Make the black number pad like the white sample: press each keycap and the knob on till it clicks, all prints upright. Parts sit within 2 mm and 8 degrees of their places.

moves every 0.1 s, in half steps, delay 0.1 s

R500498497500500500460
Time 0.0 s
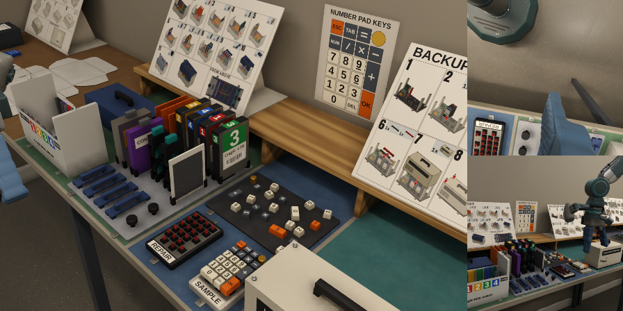C534 R404612398500600499437500578090e423485331

R507496498500500500460
R518492500502500501460
R543484502502500501460
R570476503502498501468
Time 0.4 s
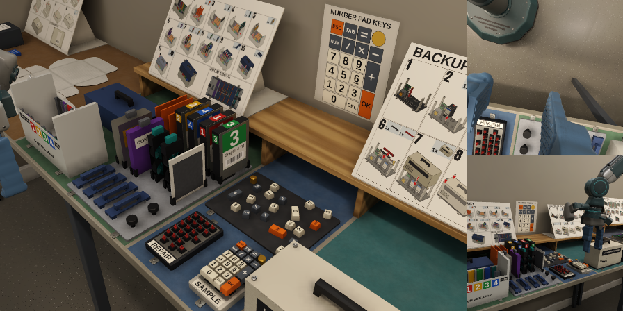C534 R408611399499600500437500578050e424484330

R594468504504496501500
R610464506
R618462506504498501500
R620462508502498501500
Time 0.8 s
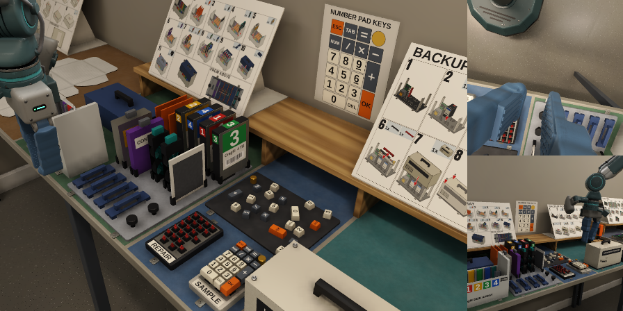C534 R429605400497600502436497576021e432482325

R621462508502496501500
R621462507503496500500
R621462507504498501500
R621462507504498501500
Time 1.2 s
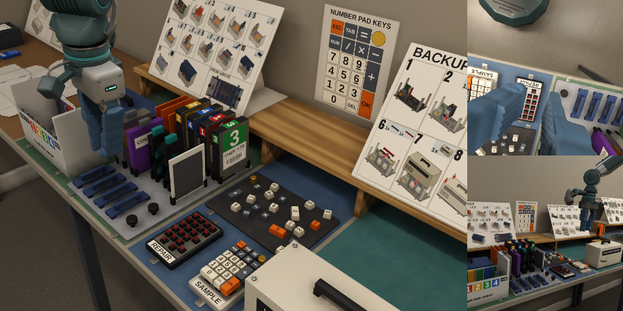C534 R454597402495600504434493575021e439482322

R622462507503496500500
R621462507503496499500
R621462508503498499500
R621462507503498502500
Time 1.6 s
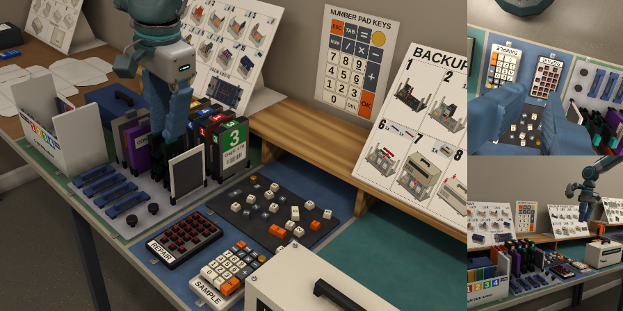C534 R479590405493600507432491573021e447483324

R614464506
R601468506503498499500
R576476504503498499500
R551482502
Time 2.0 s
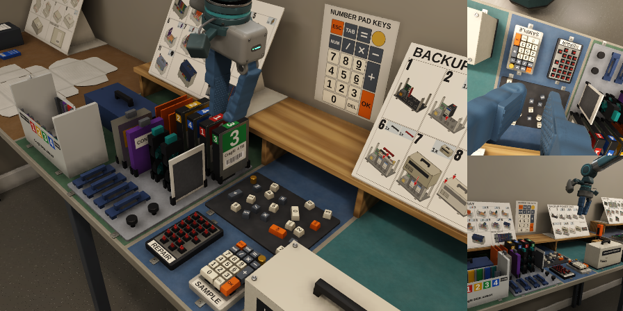C534 R499583406491599508431488572021e455486327

R526490500
hold
R499498497
hold
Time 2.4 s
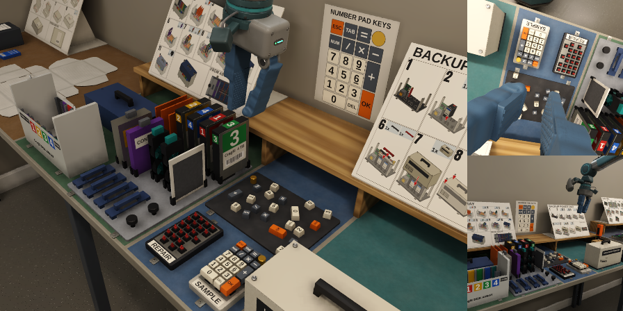C534 R503582406492599509431488572021e457486328

hold
hold
hold
R498496496
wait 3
E503500
E519498
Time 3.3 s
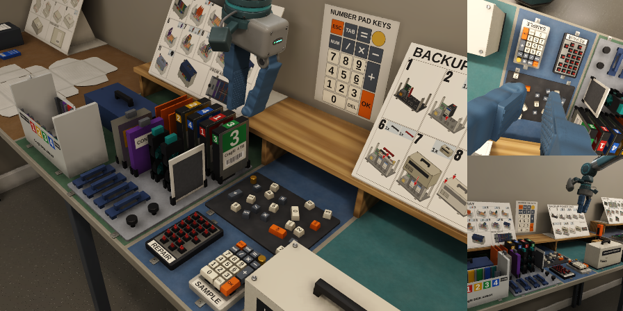C534 R503582406492599509431488572021e457486328

E547496
E582493
E615491
E638489
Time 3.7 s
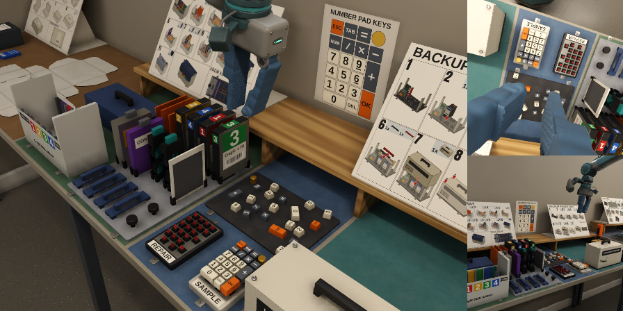C534 R503582406492599509431488572021e457486328

E647488
E643488
E624489
E594492
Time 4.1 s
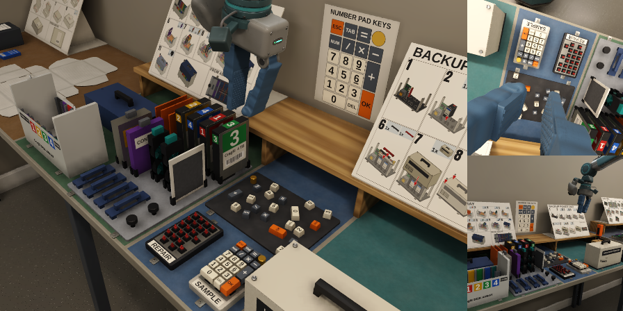C534 R503582406492599509431488572021e457486328

E556495
hold
hold
hold
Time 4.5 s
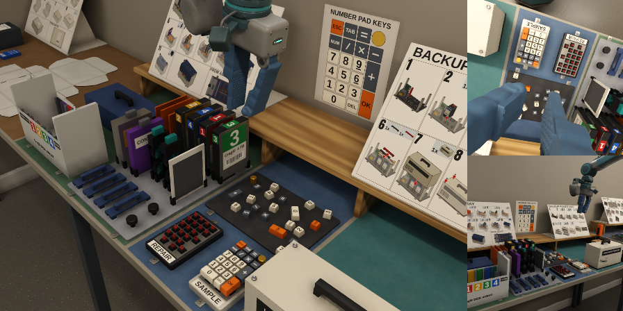C534 R503582406492599509431488572021e457486328

hold
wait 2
B501501500
B510505500
R500498497 B523512500
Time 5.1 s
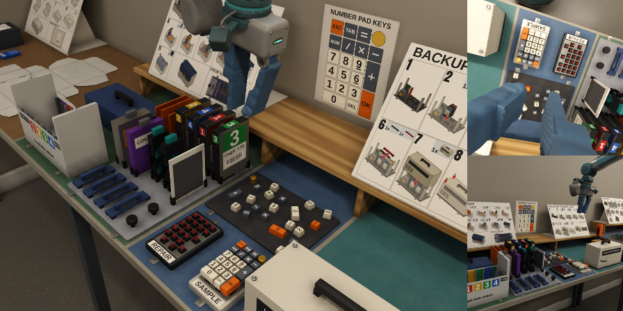C534 R503582406492599509431488572021e457486329

B535517500
B538519500
B532516500
B517509500
